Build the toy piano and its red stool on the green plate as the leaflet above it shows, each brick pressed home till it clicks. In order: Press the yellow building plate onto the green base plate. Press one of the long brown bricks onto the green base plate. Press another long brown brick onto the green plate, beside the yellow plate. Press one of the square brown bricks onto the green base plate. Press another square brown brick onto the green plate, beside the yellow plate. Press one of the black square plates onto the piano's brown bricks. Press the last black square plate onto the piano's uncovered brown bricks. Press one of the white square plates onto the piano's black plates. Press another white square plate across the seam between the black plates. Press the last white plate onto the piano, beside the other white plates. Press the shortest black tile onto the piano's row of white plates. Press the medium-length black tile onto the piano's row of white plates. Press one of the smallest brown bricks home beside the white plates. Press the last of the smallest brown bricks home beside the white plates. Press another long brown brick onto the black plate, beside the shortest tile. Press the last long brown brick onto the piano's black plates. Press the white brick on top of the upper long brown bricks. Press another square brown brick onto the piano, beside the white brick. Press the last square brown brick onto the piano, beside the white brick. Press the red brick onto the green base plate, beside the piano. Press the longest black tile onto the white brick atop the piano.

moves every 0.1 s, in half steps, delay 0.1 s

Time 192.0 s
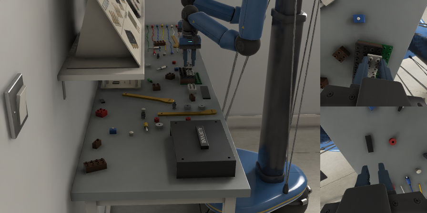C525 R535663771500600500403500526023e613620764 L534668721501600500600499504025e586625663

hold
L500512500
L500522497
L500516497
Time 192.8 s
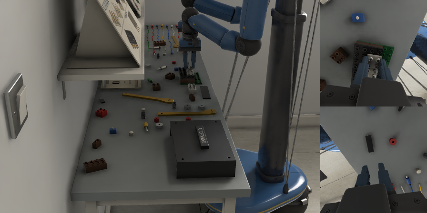C525 R535663771500600500403500526023e614620764 L534670721500600500600500504025e586625662

hold
L501504496
L501512496499500501500
L501520499
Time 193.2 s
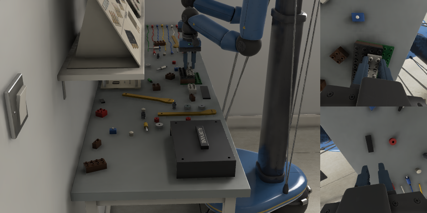C525 R535663771500600500403500526023e614620764 L534671721500600500600500504025e587625662

L501520499
hold
hold
R499490501 L500508500500500500510
R501480501 L500500500500500500507
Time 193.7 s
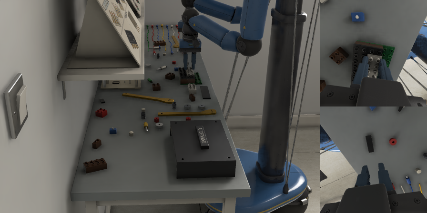C525 R535663771500600500403500526023e614620764 L534672721499600500600501504025e587625662

R501484501
hold
hold
hold
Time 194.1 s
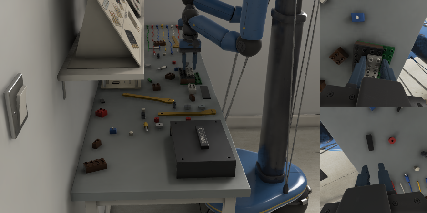C525 R536660771500600500403500526023e613620764 L534672721500600500600500504031e587625662

hold
L500496500
L492486500
L476474501
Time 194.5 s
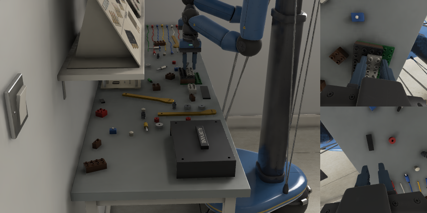C525 R536660771500600500403500526023e613620764 L534671721499600500600501504032e587625662

L443464500
L411462501500500500491
L395468502
L397476501
